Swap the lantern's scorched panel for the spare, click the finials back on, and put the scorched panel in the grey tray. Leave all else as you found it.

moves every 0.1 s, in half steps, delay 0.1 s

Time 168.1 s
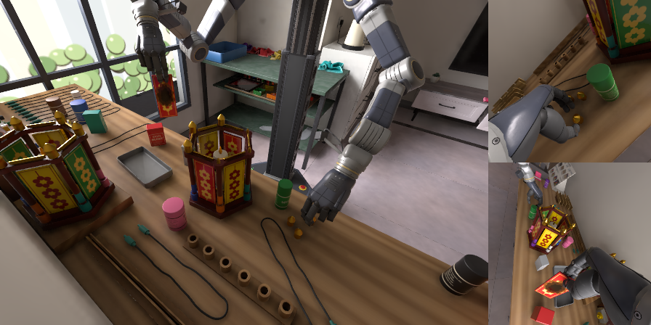C540 R442565424500600500530500405000t515539623i523550625m506551625r490543556l478542551e453561504 L554625345500600500574500567030t515476624i524431625m507431626r490460566l478461560e621557421

L500520504500500500500t500496500i500505500m500506500
Lt500496500i500505500m500506500
L502500502t500495500i500505500m500506500
Lt500495500i500505500m500506500
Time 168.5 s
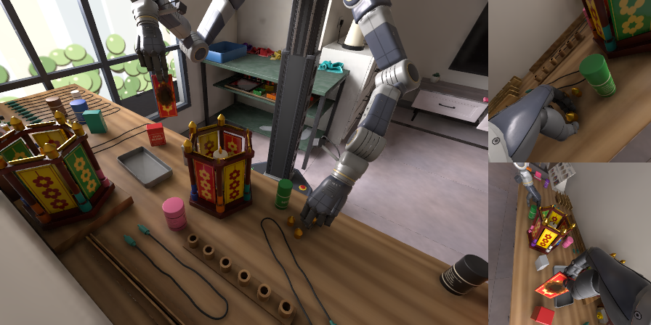C540 R442565424500600500530500405000t515539623i523550625m506551625r490543556l478542551e453561504 L554629345500600500574500567019t515471624i524437626m507439626r490460566l478461560e619559422

Lt500495500i500505500
L500498502t500498500i500501500m500502499
Lt500494498i500502499m499504497r500500499l501500499
Lt501489496i499504498m499506496r500500497l501500497
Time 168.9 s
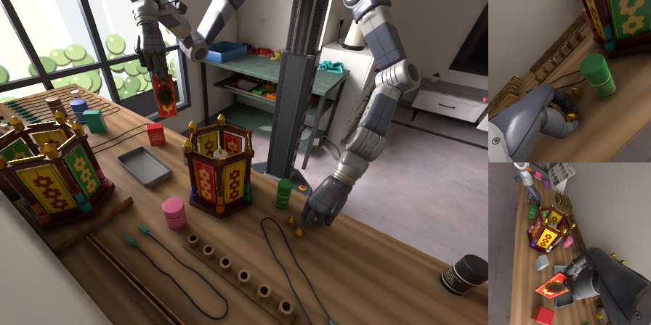C540 R442565424500600500530500405000t515539623i523550625m506551625r490543556l478542551e453561504 L554629345500600500574500567013t515469625i524441626m507441626r490460566l478461560e619559422

L500494502t501488496i499505498m499507497
L500474502t500491497m500505498r500500497l501500497
L502450502r500500497e518482491
L502428502l500500498
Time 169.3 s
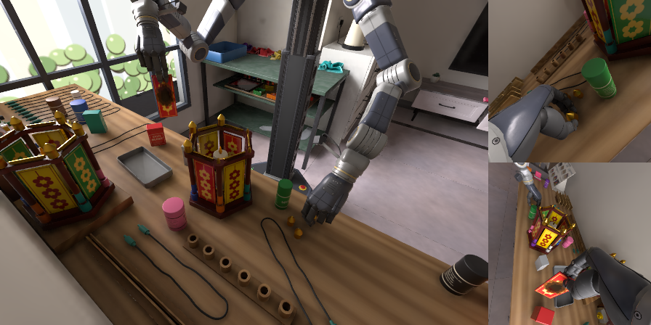C540 R442565424500600500530500405000t515539623i523550625m506551625r490543556l478542551e453561504 L553626345500600500574500567011t515467624i524442625m506442625r490460562l479461556e620558422

L502412502t500491498r500500497l500500498
L500400502
L498392502r500499497l500499498e521462477
L492390502t501489497m500506498l500499498e515454471
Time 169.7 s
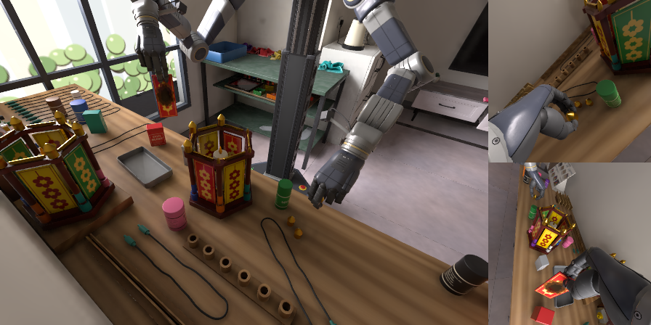C540 R442565424500600500530500405000t515539623i523550625m506551625r490543556l478542551e453561504 L554606345500600500574501568011t515468624i524442625m506442625r490460559l479460554e626553420

L482394503t500490497l500499498e503454466
L458404504502496500500t500491497m500505498r500499499
L434418507502494500500i499504499l500499499
L412442508500494500500r499499499
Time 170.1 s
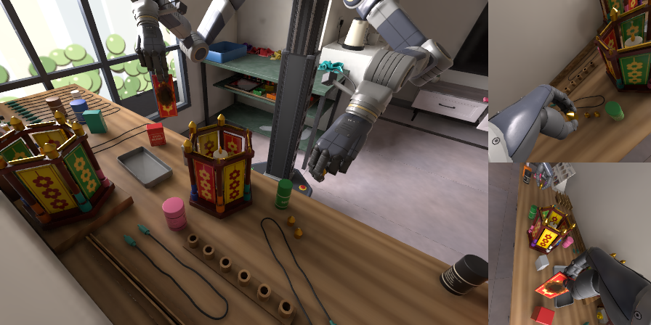C540 R442565424500600500530500405000t515539623i523550625m506551625r490543556l478542551e453562504 L547584345500600500572500569011t515468624i524442625m506442625r490459557l478459552e627544413

L400464508500492500500
L394480507500492500500e424474459
L392488509498492500500t500491498r500498499e417474464
L392492509498492500500e411478472
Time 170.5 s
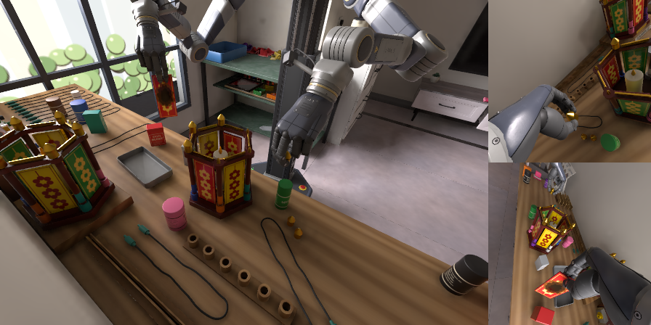C540 R442566424500600500530500405000t515539623i523550625m506551625r490543556l478542551e453562504 L525577347500600501569499573011t515467624i523442625m506442625r490458556l478458551e613538404

L394492509500492500500e405476478
L394492509500490500500
L397490510498490502500t500489496i499505498m500506497
L418492509498494502500t501487496i499506498m499507497
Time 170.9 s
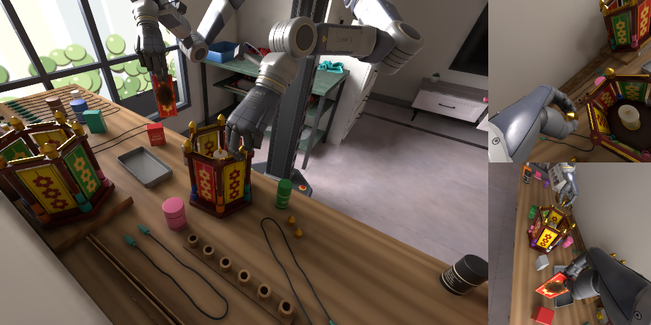C540 R442565424500600500530500405000t515539623i523550625m506551625r490543556l478542551e453562504 L501576349501600501563499577011t515468624i523442625m506442625r490457555l478458551e593532399

L444494506498496500500t501489496i499505498m499506497
L474498503t500491498i499504499m500505498
L494498502
L504498500500500502500
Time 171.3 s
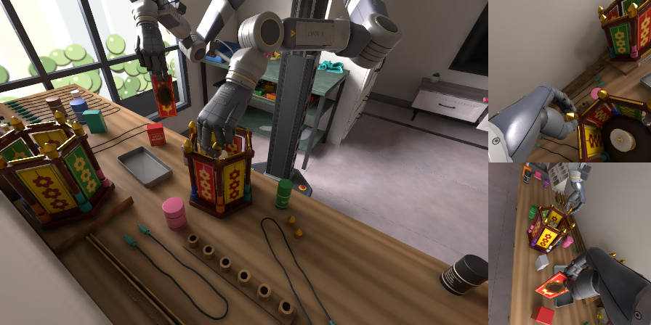C540 R441566424500600500530500405000t515539623i523550625m506551625r490543556l478542551e453562504 L490575349501600500561500579011t515468624i523442625m506442625r490457555l478458551e580530400

hold
L504500502
L504508500
L504516498
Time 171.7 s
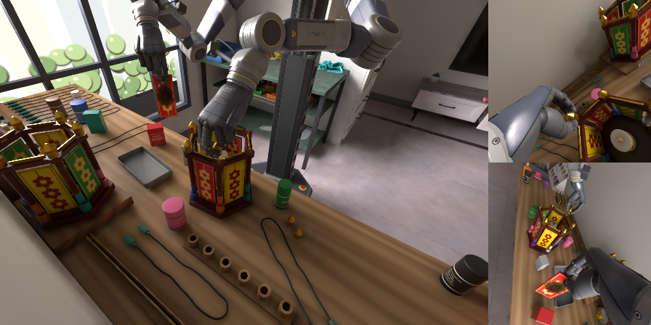C540 R442565424500600500530500405000t515539623i523550625m506551625r490543556l478542551e453562504 L490576349500600500561500579011t515468624i523442625m507442626r490457555l478458551e580530400

L504518498
L502514500
L502512502
L502510502
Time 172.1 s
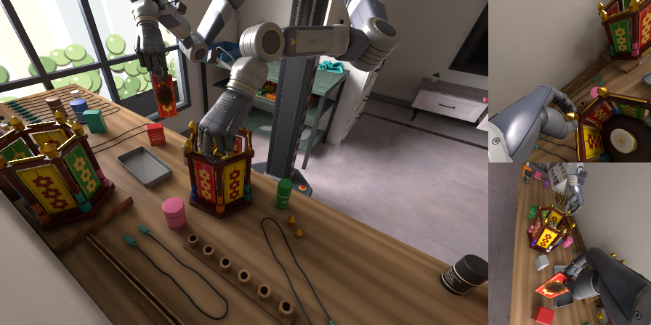C540 R442565424500600500530500405000t515539623i523550625m506551625r490543556l478542551e453562504 L491579349500600500561500579011t515468624i523442625m507442626r490457555l478458551e580532401

L502508502
L502504502
Lt501489497m499506498
Lt501488496i499505498m499507497
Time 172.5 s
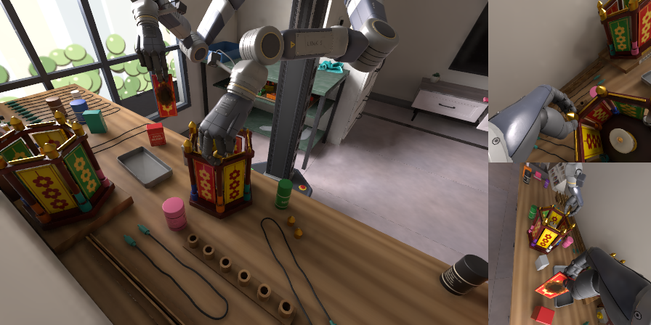C540 R442565424500600500530500405000t515539623i523550625m506551625r490543556l478542551e453562504 L491580349500600500561500579011t514468624i523442625m507442626r490457555l478458551e580532401

Lt501487496i499506498
hold
hold
Lt501490497i499504498m500505497
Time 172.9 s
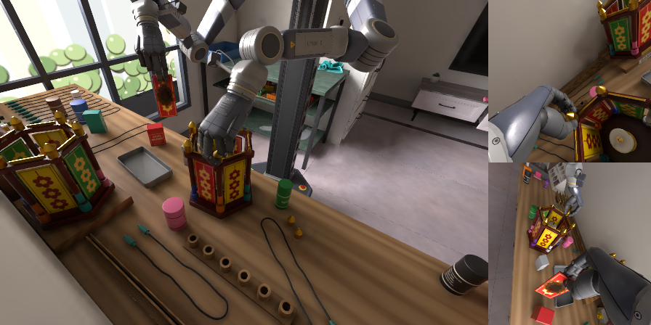C540 R442565424500600500530500405000t515539623i523550625m506551625r490543556l478542551e453562504 L491580349500600500561500579010t514467624i523442625m506443626r490457555l478458551e579532401

Lt500497499i500501499m500502499
Lt500501500i500499500m500499500
Lt500502500i500498500m500498500
Lt500503500i500497500m500497500
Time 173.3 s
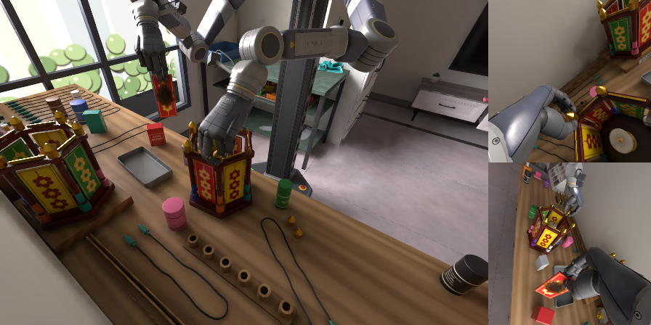C540 R442565424500600500530500405000t515539623i523550625m506551625r490543556l478542551e453562504 L490580349500600500561500579012t514468624i524441625m506441626r490457555l478458551e579532401

Lt500505500i500496500m500496500
Lt501514501i500488501m500486500r500502504l500502504
L504502502t501516501m500488500l500501503
Lt501516500i500492500r500502507l501502506
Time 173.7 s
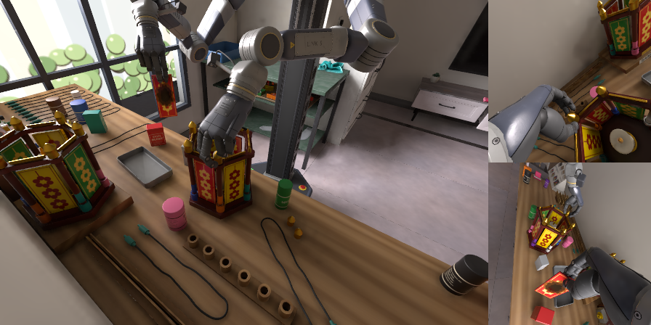C540 R442565424500600500530500405000t515539623i523550625m506551625r490543556l478542551e453562504 L490580349500600500561500579028t514474624i524432626m506431626r490458558l478460553e579532401

Lt501512500r500500504l501501504
Lt500498500r500500502l501501504
Lt500494501r500500502
L502494502t500493500r500500502l500500502
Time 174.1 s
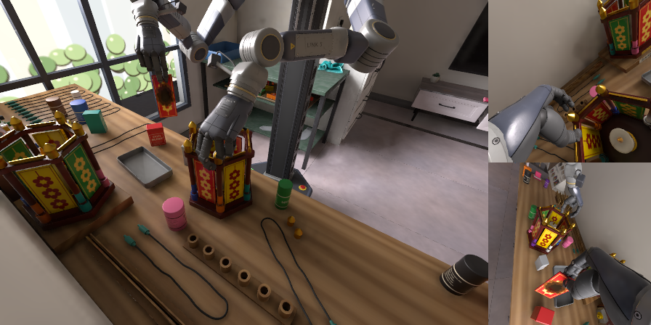C540 R442565424500600500530500405000t515539623i523550625m506551625r490543556l478542551e453562504 L491581349500600500561500579043t515485624i524427625m506427626r490459563l479461558e580533401

L504472502r500500502e500482494
L512454499r500500502
L549466488500496500500
L583492480r500501501
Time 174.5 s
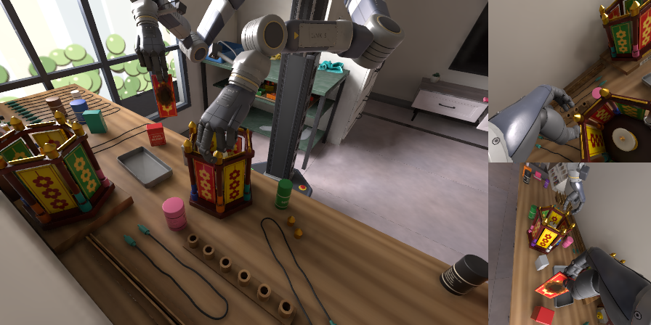C540 R442566424500600500530500405000t515539623i523550625m506551625r490543556l478542551e453562504 L492575348500600500561500579038t516480624i524427625m506427626r490459565l478461560e581530400

L603508474500496500500e578518499
L605514472500494500500e578516505
L605514474500494500500e574516509
L601516476500496500500
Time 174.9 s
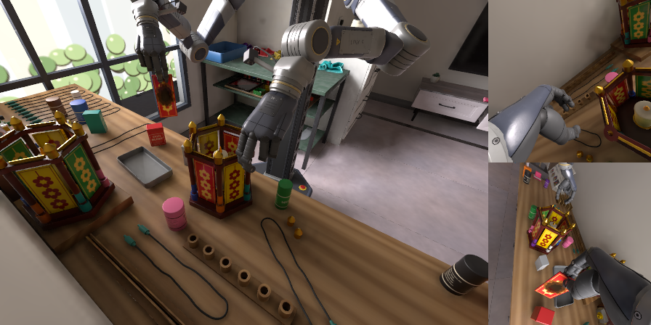C540 R442565424500600500530500405000t515539623i523550625m506551625r490543556l478542551e453562504 L514577342500600500558500582038t515480624i524427625m506427626r490460566l478461560e597533400

L597528476500496500500
L593540476500496500500
L579560479500496500500e539528524
L563578485e523530523
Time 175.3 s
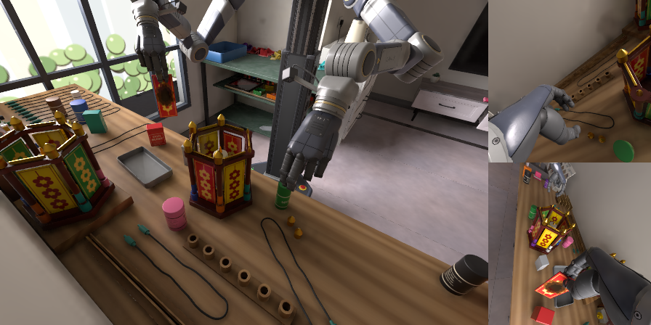C540 R442565424500600500530500405000t515539623i523550625m506551625r490543556l478542551e453562504 L534584336499600500555501583038t515480624i524427625m506427626r490460566l478461560e612539404

L542592492500498498500e505534520
L522600497e489536518
L508602500500498500500e477536515
L502598502e471532513
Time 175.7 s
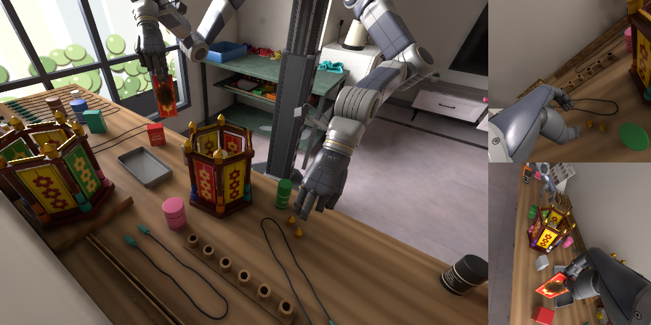C540 R442565424500600500530500405000t515539623i523550625m506551625r490543556l478542551e453562504 L542605334500600500554500584038t515480624i524427625m506427626r490460566l478461560e614546409

L500580502e474522509
L500556502
L502526502
L502506502
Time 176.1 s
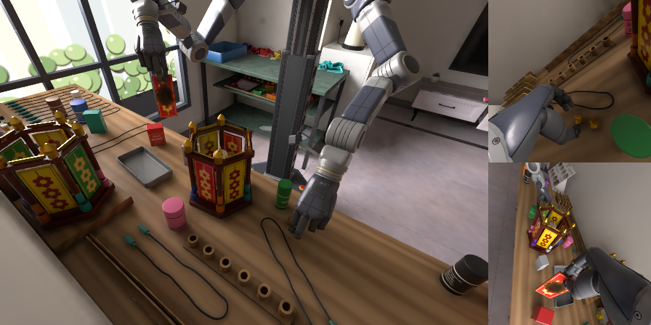C540 R442565424500600500530500405000t515539623i523550625m506551625r490543556l478542551e453562504 L542621334500600501554499584038t515480624i524427625m506427626r490460566l478461560e609551411

hold
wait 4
L500496502
hold
L500498502
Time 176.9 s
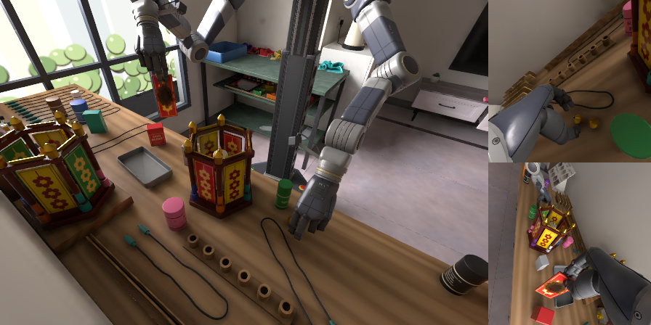C540 R442565424500600500530500405000t515539623i523550625m506551625r490543556l478542551e453562504 L542621334500600500554500584038t515480624i524427625m506427626r490460566l478461560e609552412

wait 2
L502524504t500496500i500505500m500506500
L502548504
L502542504t500496500i500505500m500506499
L502520502t499497500i500505500m500506499
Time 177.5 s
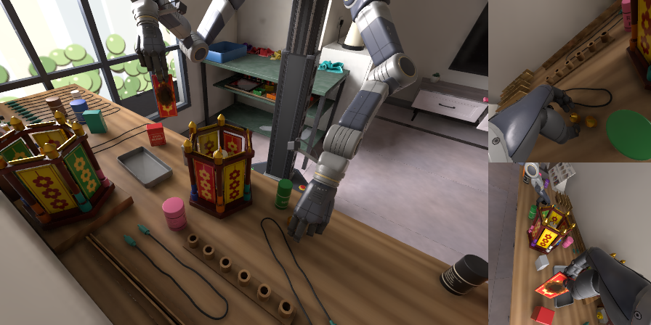C540 R442565424500600500530500405000t515539623i523550625m506551625r490543556l478542551e453562504 L542626334500600500554500584031t516477624i524430625m506431626r490460566l478461560e607553412

L502506502t499497500i500505500m500505500
Lt500496500i500505500m500504500
Lt500496500i500505500m500504500
Lt500496500i500505500m500505500
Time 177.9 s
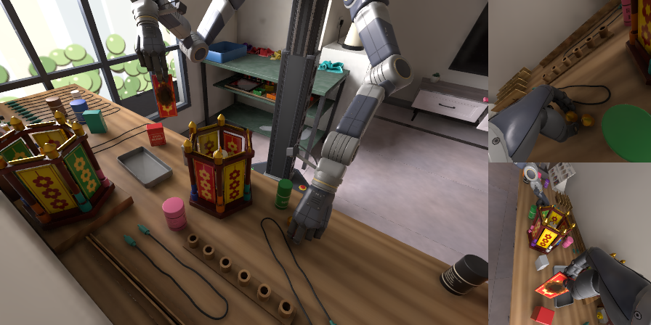C540 R442565424500600500530500405000t515539623i523550625m506551625r490543556l478542551e453562504 L542629334500600500554500584021t515473624i524436625m506437625r490460566l478461560e606554413

Lt500496500i500505500m500505500
Lt500496500i500505500m500504500
Lt500497499i500501499m500501499
L500496502t500493498i499502499m500503498r500499498l501500498
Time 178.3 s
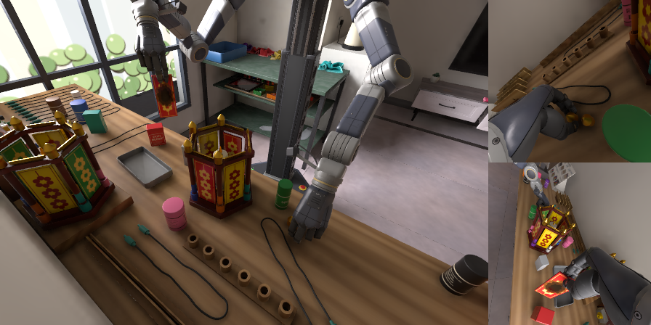C540 R442565424500600500530500405000t515539623i523550625m506551625r490543556l478542551e453562504 L542629334500600500554500584013t515470625i524442626m506441626r490460566l478461560e606554413

L502478502t501490497i499502498m500504497r500500497
L502454502t501492498i499503499m500504498r500500497l501499497
L502434504t500491498i499504499m500505498r500500497
L500422504r500500497l501500497e525476487
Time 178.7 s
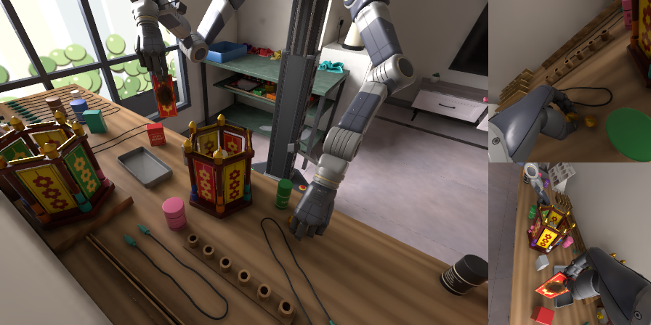C540 R442566424500600500530500405000t515539623i523550625m506551625r490543556l478542551e453562504 L542624334500600500554500584011t515468624i523442625m506441625r490460563l479461557e608553412

L500410502r500500497l500500498e525468483
L500402502i500505499m500506498r500500497l500500498e523466483
L498398504500502500500e517466483
L494398510t501489497i499505498m499507497r500499497l500499498e513464483
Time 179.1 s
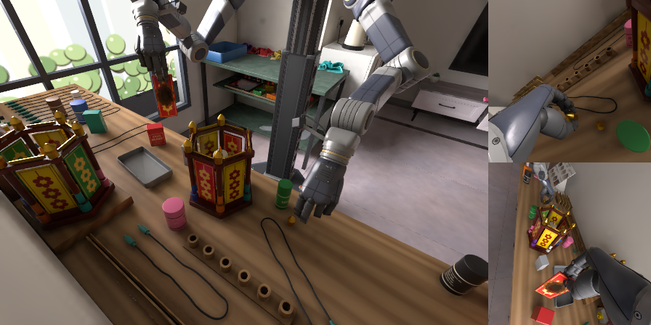C540 R442565424500600500530500405000t515539623i523550625m506551625r490543556l478542551e453562504 L542606334500600500554500584011t515468624i523443625m506441625r490460560l479460554e614547410

L479404519t501491497i499504498m499506497l500499498e505466482
L465412529500502500500i499503499m499505498l500499498e495468480
L448428542500504500500t501490497i499504499m500505498r499499499e483476481
L436446553502506500500t500491498i499503499l500499499e473482483
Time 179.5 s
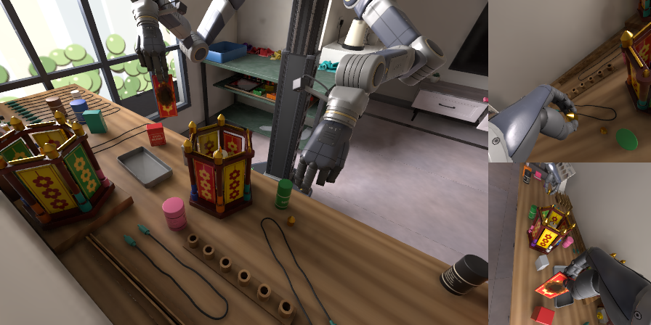C540 R442565424500600500530500405000t515539623i523550625m506551625r490543556l478542551e453562504 L538585338500600499555501584011t515468624i524443625m506442625r490459557l478459552e616540406

L425468559502506500500e465486482
L423480561500506500500r500498499e459490484
L423488563500506500500e454496488
L425490561500506500500e452496490
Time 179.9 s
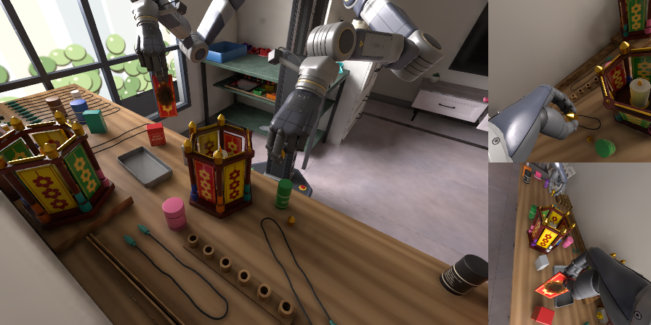C540 R442566424500600500530500405000t515539623i523550625m506551625r490543556l478542551e453562504 L522577350500600500558500581011t515468624i523443625m506442625r490458556l478458551e610537403

L442492550500504500500
L461494534500504500500
L481496517
hold
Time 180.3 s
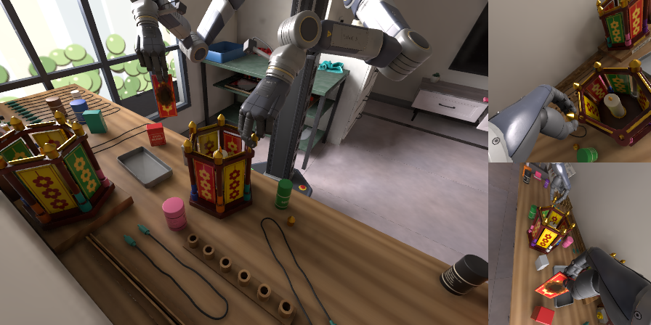C540 R442565424500600500530500405000t515539623i523550625m506551625r490543556l478542551e453562504 L509575360500600500561500579011t515468624i523443625m506442625r490457556l478458551e601537402

L502498500
hold
hold
hold
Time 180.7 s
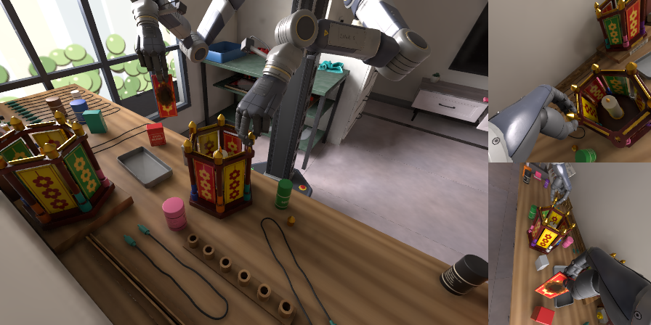C540 R442565424500600500530500405000t515539623i523550625m506551625r490543556l478542551e453562504 L508575361500600500561500579011t515468624i523443625m506442625r490457556l478458551e601537401

hold
L504500502
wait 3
L500508502
L498516500
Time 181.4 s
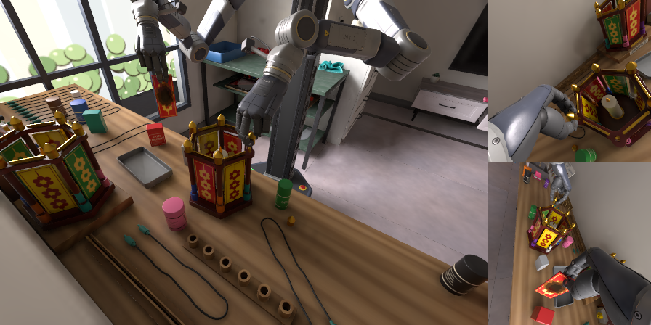C540 R442565424500600500530500405000t515539623i523550625m506551625r490543556l478542551e453562504 L509575361500600500561500579011t515468624i523443625m506442625r490457556l478458551e601537402

L500518500
L502514502
L502512502
L502510502
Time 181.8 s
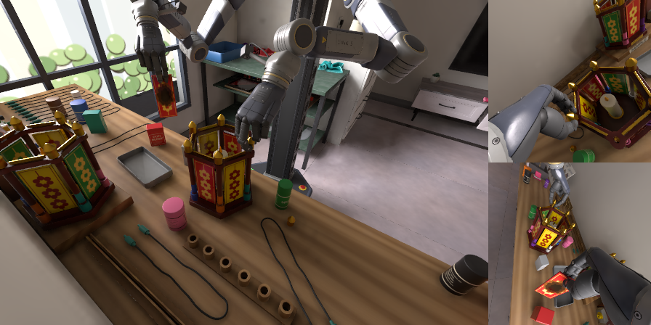C540 R442565424500600500530500405000t515539623i523550625m506551625r490543556l478542551e453562504 L508579361500600500561500579011t515468624i523443625m506442625r490457556l478458551e600539402

L502506502
L502504502
hold
Lt500490497m500506497
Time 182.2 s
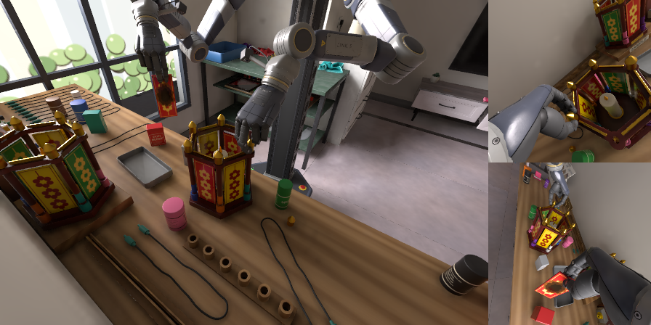C540 R442565424500600500530500405000t515539623i523550625m506551625r490543556l478542551e453562504 L508580361500600500561500579011t515468624i523443625m506442625r490457556l478458551e600539403

Lt500488496i500504499m500507497
Lt501487496
Lt500490497i499503499m499505498
Lt500497499i499501499m500502499
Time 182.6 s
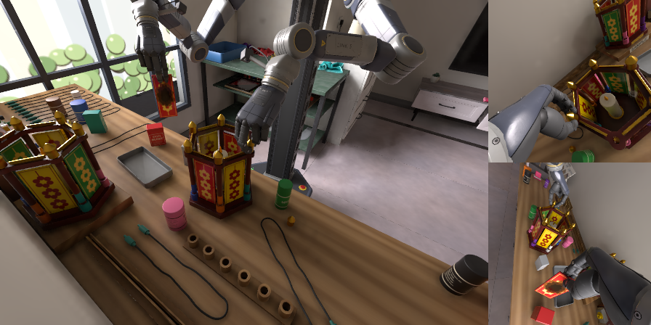C540 R442565424500600500530500405000t515539623i523550625m506551625r490543556l478542551e453562504 L508580361500600500561500579010t515468624i524443625m507442625r490457556l478458551e600539403

Lt500501500i500499500m500499500
Lt500502500i500498500m500498500
Lt500503500i500496500m500497500
Lt500504500i500495501m500496500
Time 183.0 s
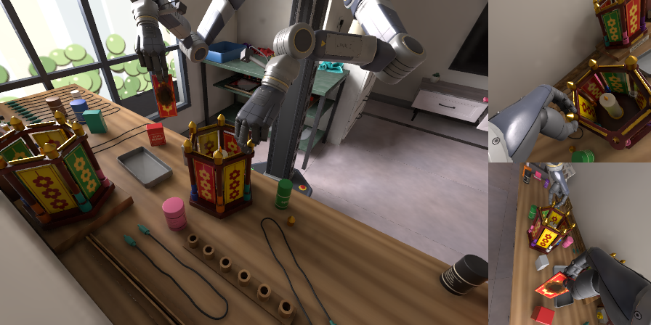C540 R442565424500600500530500405000t515539623i523550625m506551625r490543556l478542551e453562504 L508580361500600500561500579014t514470624i523443625m506440625r490457556l478458551e600540403

Lt500511500i501483501m500487500r500502503l501502502
Lt501508500i500480501r500501503l500501503
Li500480500r500502506l500502506
Li500486500r500501504
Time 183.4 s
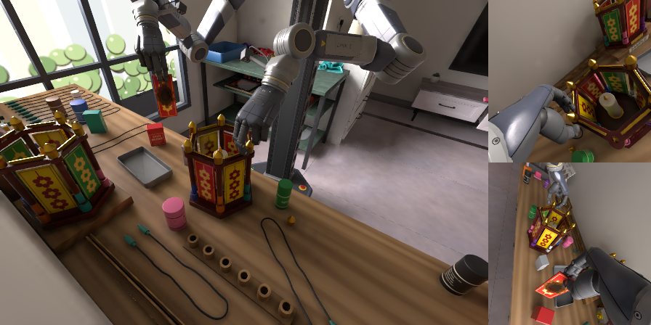C540 R442565424500600500530500405000t515539623i523550625m506551625r490543556l478542551e453562504 L508580361500600500561500579034t515479624i523431625m506429625r490458558l478460553e600540403

L502500500l500500502
L502480502i500496501r500500502l501500502
L508460498500502500500i500499501r500500502e504478490
L535468483500514500500i500506501r500500502l501501502e530482495
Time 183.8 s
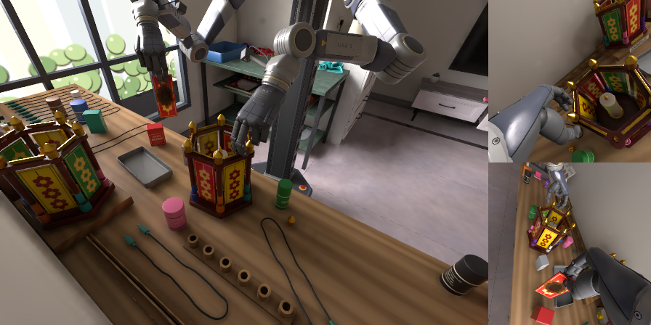C540 R442566424500600500530500405000t515539623i523550625m506551625r490543556l478542551e453562504 L508579361500600500561500579043t515480624i523418625m506427625r490459563l478460557e600539402

L567492467500526500500i500508500r500500502e556496506
L584512458500532500500l500500501e563508517
L586524456500534502500i500503500e555512520
L580538457500532502500e541516520
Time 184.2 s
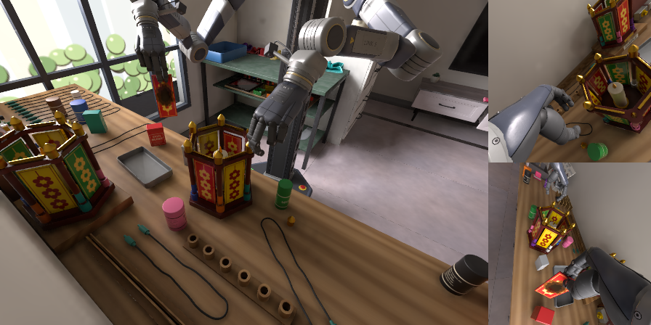C540 R442565424500600500530500405000t515539623i523550625m506551625r490543556l478542551e453562504 L520577354500600500573500568039t515480624i523425625m506426625r490459565l479461559e611537403

L572554463500528500500r500501501e527520519
L557570470498524500500
L545582478498518500500
L528590489500512498500
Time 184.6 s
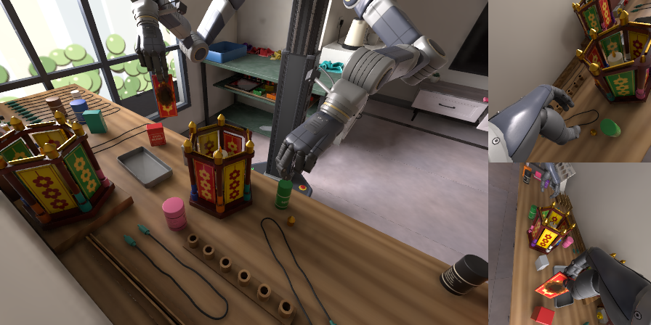C540 R442565424500600500530500405000t515539623i523550625m506551625r490543556l478542551e453562504 L535588346499600500586500551039t515480624i523426626m506426625r490460566l478461560e618542408

L514594495
L504596500498502500500e474530511
L502592502e474526511
L500572502e474520507
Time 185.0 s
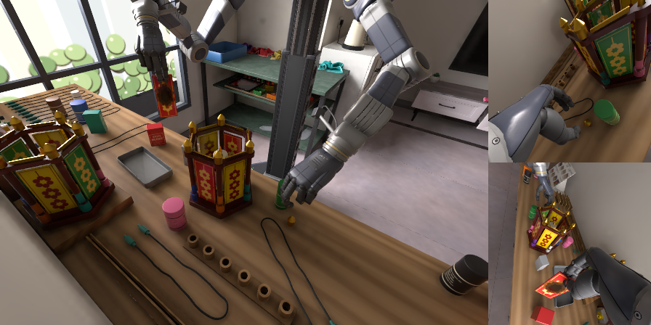C540 R442565424500600500530500405000t515539623i523550625m506551625r490543556l478542551e453562504 L539609344500600500589500546039t515480624i523426626m506426625r490460566l479461560e614550412

L500550502
L500524502
L502506502
hold
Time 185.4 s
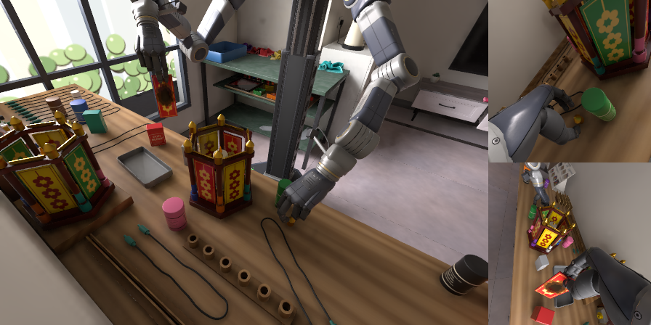C540 R442566424500600500530500405000t515539623i523550625m506551625r490543556l478542551e453562504 L539621344500600500589500546039t515480624i523426626m506426625r490460566l479461560e610553413

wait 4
L500496504
hold
L500498502
hold
